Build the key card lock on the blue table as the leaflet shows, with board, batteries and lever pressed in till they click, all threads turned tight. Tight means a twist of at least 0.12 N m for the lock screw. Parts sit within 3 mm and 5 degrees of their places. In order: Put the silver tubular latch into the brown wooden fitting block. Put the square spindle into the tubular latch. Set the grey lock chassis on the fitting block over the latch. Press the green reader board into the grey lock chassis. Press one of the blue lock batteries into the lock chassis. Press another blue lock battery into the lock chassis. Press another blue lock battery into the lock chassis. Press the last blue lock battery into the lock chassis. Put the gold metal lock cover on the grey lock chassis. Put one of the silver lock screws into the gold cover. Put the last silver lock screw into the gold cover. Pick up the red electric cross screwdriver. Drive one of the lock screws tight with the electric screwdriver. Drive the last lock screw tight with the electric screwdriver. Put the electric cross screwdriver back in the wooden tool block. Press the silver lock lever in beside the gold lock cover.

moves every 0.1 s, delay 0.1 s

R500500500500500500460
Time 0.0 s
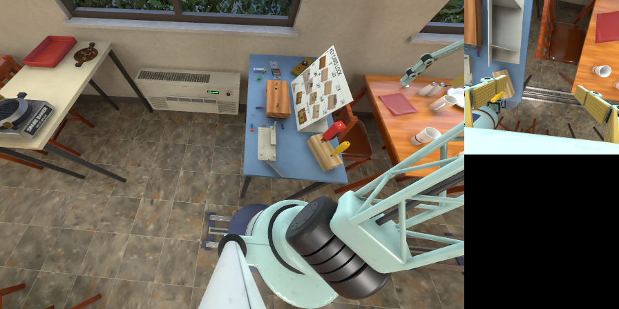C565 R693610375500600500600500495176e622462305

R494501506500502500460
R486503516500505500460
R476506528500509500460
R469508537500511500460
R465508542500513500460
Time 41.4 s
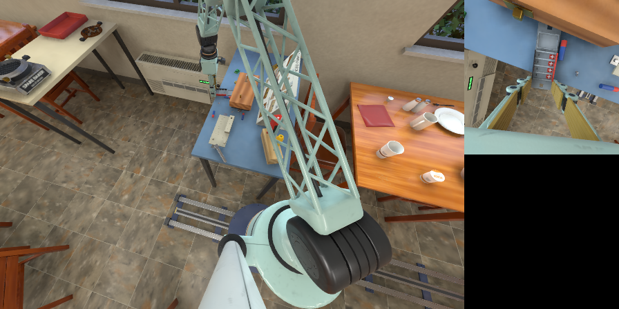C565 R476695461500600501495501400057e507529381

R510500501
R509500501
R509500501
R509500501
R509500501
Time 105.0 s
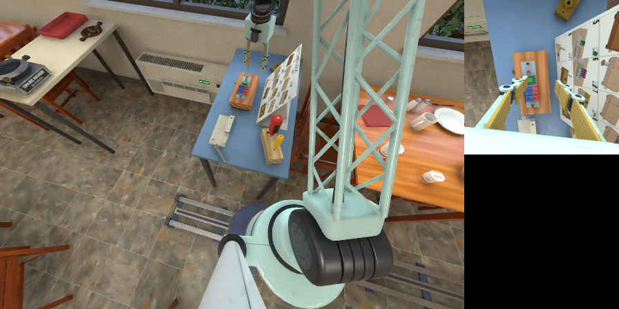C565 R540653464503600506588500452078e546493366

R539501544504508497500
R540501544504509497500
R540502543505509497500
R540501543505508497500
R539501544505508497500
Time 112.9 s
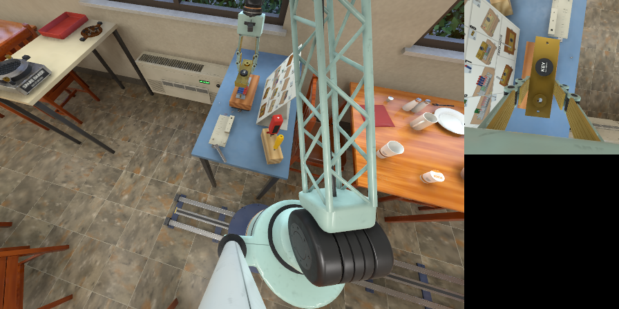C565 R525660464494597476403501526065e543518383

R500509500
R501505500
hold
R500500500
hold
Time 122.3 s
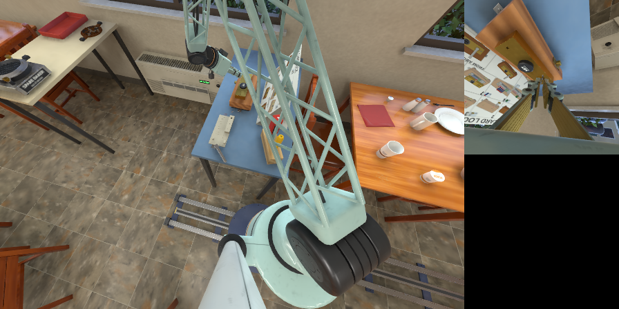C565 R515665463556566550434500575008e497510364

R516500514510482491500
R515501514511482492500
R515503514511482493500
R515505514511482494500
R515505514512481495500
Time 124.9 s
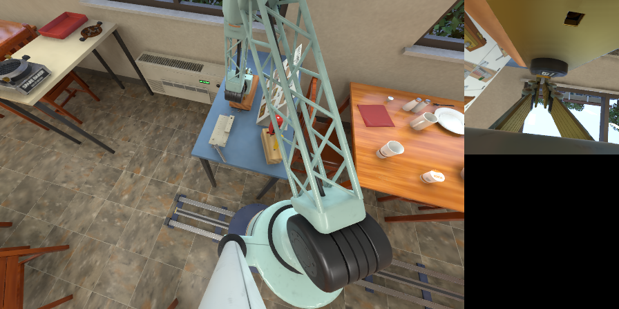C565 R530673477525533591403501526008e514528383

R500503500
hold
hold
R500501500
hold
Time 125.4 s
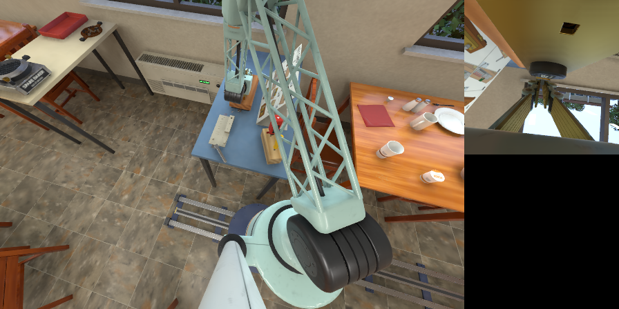C565 R529674477525533591403501526008e514529383

hold
hold
hold
R500501500500500500510
R500501500500500500506
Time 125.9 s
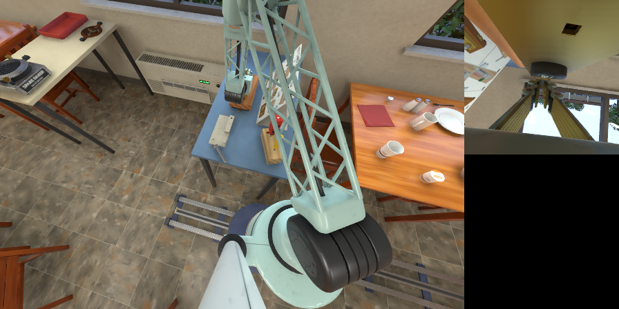C565 R529674477525532591403501526008e514529383

hold
hold
R500495500
R500484500
R499478498498505500500
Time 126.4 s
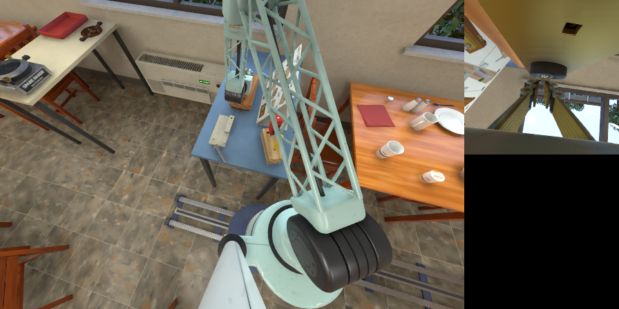C565 R529673477525533591403501526014e514529383

R498481493496513501500
R495486489494520502500
R495492487493523503500
R494496487493524504500
R494500487493524504500
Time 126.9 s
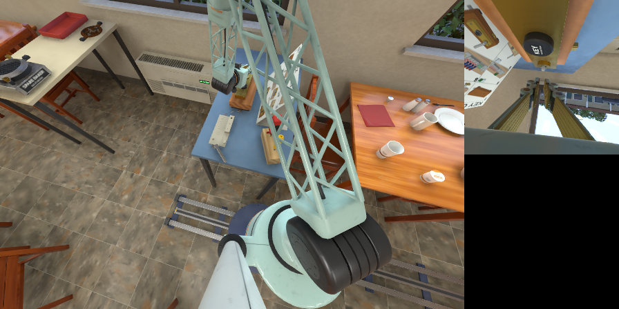C565 R529665473543539581412500547014e505518374

R494500487494524504500
R494500486494524505500
R494501486494524506500
R494501486495524507500
R494501486495525507500
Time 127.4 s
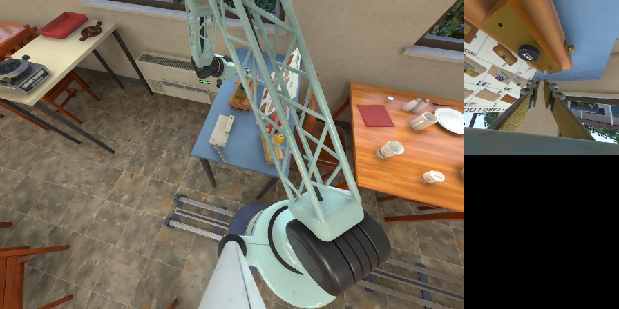C565 R526664466569552550441500581014e495519369

R493501485496528508500
R492501483496531510500
R492501481497534511500
R491501478498539513500
R490502476500543514500
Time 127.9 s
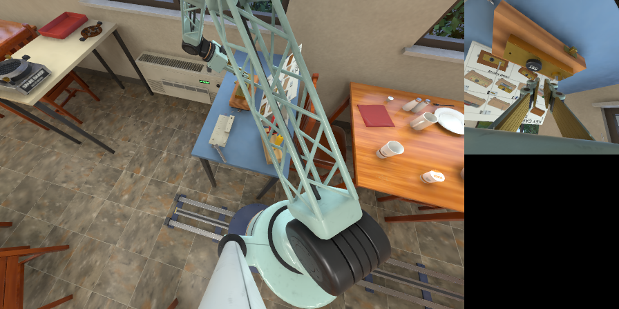C565 R521665457574567507491500600014e497527375

R490501475502545515500
R490501475504545515500
R490501476506545514500
R490500475508545513500
R489500476510546511500
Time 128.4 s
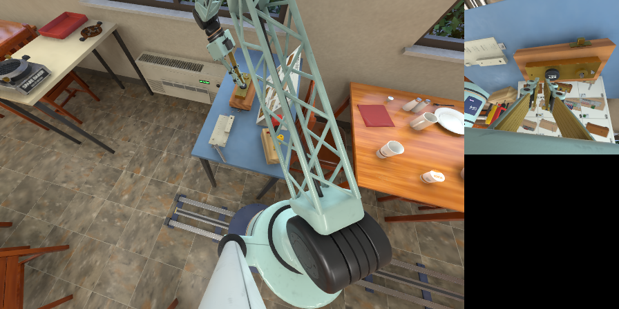C565 R516665445547582468558499581014e510528381

R490499476512546510500
R489500477513545508500
R490499476514545506500
R490499476514545504500
R491499476514544501500
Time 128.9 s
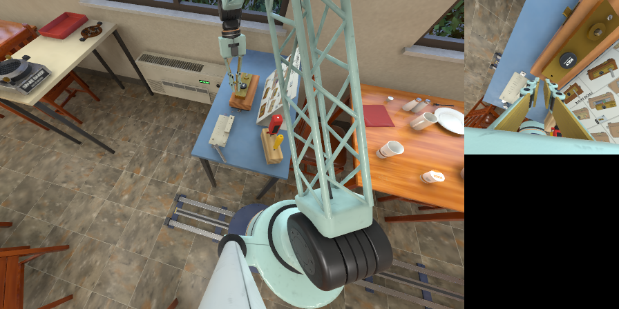C565 R510666433507594468599498515014e526508374

R491499478514543499500
R491501479513540497500
R493507482510534496500
R493513484507529495500
R494520488505524495500
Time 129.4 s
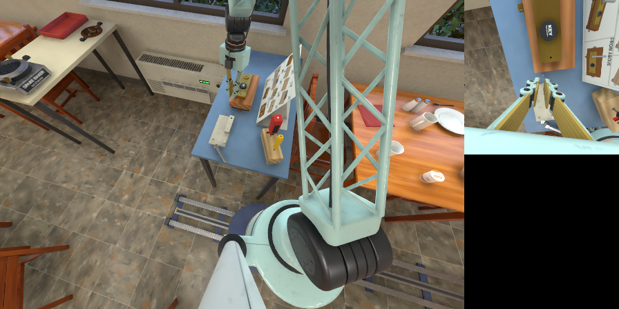C565 R505667422495600493583500444014e528489359

R497530492503514496500
R499539497
R500535500500500500500
R500520500
R500509500
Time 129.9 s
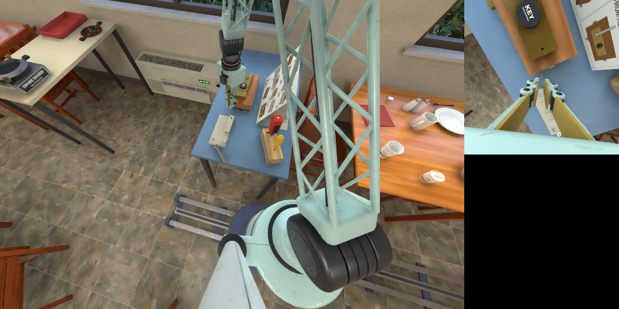C565 R504682418499600498568499427014e522495362

R500506501
R500503500
hold
hold
hold
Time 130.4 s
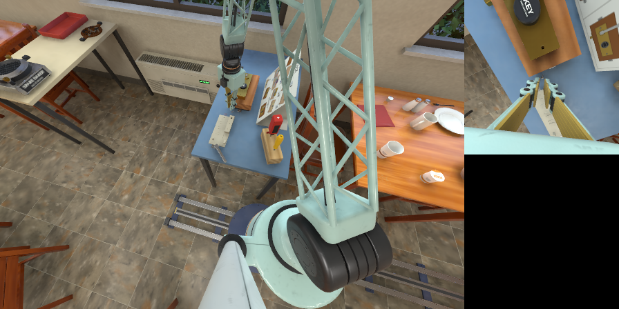C565 R503685418499600499568500427014e522497364

hold
R498510497500498500504
R497519494500497500500
R497524495
R499520498500499500500
R500514499
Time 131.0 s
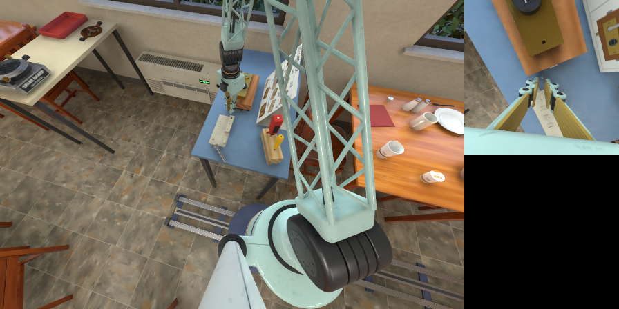C565 R503692417499600499570500429018e520502367

R500510500
R500505500
R500503500
hold
hold
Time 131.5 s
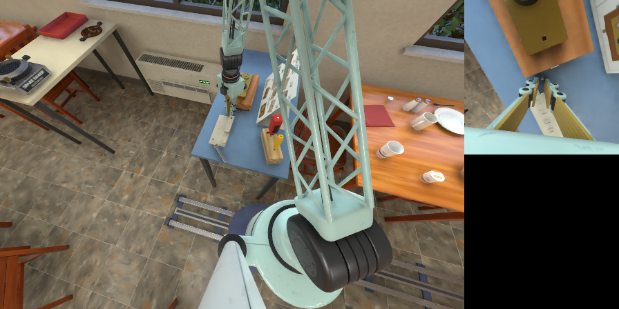C565 R502696417498600499571500429018e519505370

R500503500499500500500
R500503500498500501500
R501503501497500502500
R501502501497500503500
R501502501498500502500
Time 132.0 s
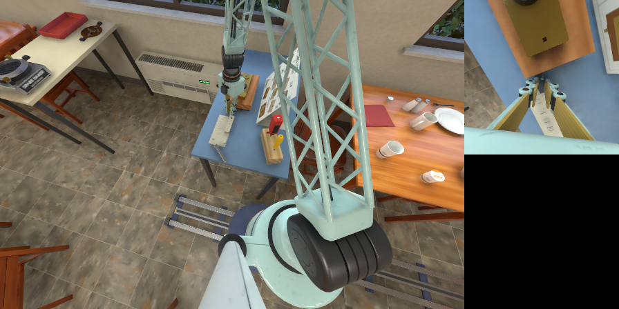C565 R503696417495600495571500430018e522506371

R501501500499500501500
R501501500500500501500
hold
R501501500500501500500
R500501500
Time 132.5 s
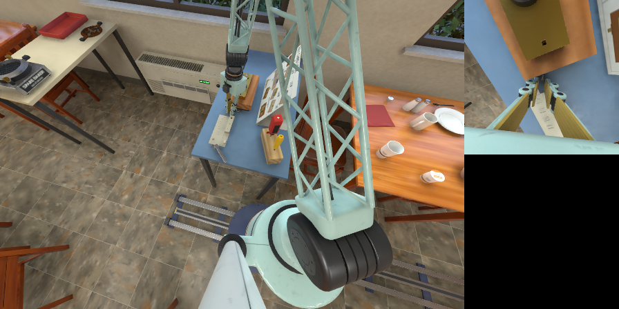C565 R503696417492599493571500430018e523507372

hold
hold
R500501500500500500483
hold
hold
hold
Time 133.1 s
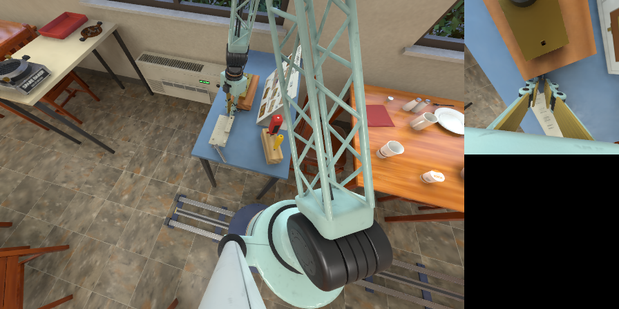C565 R503696417492599492570500429013e524507372

hold
hold
hold
hold
R500489500500499500500
R500477500499497501500
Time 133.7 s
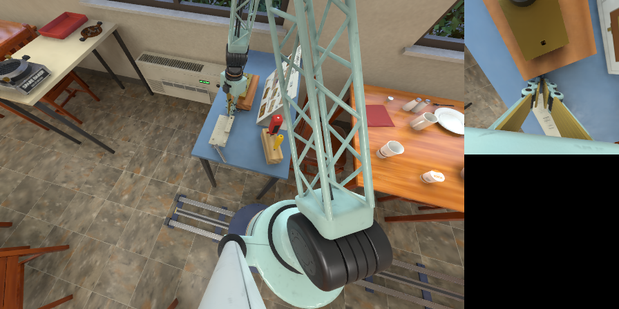C565 R503696417492599492571500429008e524507372

R500463500495490503500
R500458501491481507500
R502462503485473509500
R503470506481468510500
R504482509479465508500
